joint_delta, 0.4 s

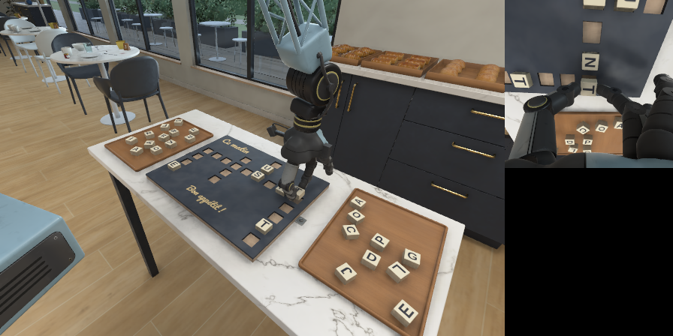R joints 29 40 -5 111 7 29 -18, 577 -338 59, 0 -1 -100, 94 -35 1, 26, tips 0 -26 176, 30 114 165, 0 23 178, -30 115 165. Torso joints 547. Camera 58 -404 485, 76 29 -58, 36 -93 1

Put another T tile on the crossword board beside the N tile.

R502515504498500487496502t500499500i500500500m500501500r500500500
